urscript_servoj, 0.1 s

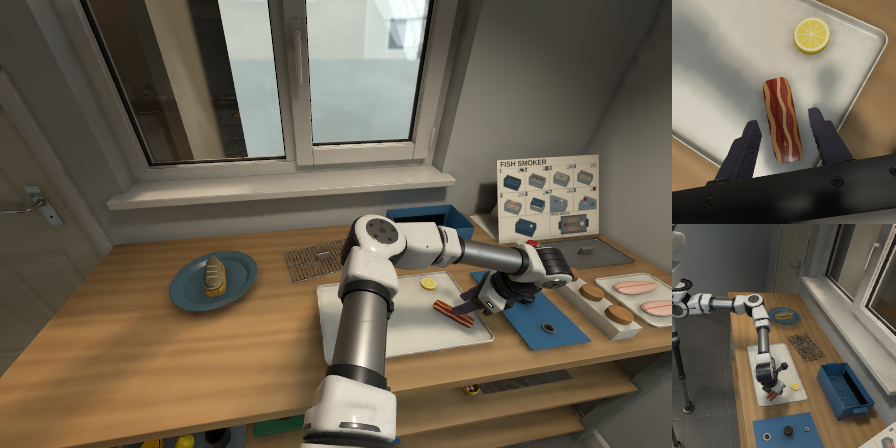R joints 1 100 105 88 99 98 -140, 722 -299 52, 30 39 -87, 79 -61 0, 50. Torso joints 633. Base. Camera 259 4 603, 83 4 -56, 5 -100 0
servoj([0.0125, 1.7478, 1.8284, 1.5372, 1.7197, 1.7164, -2.4391])
rq_move(139)
set_torso([0.633])
set_base([0.000, 0.000, 0.0000])

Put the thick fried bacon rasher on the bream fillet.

servoj([0.0154, 1.7274, 1.8276, 1.5335, 1.7374, 1.7166, -2.4472])
set_torso([0.637])
set_base([0.000, 0.000, -0.0001])
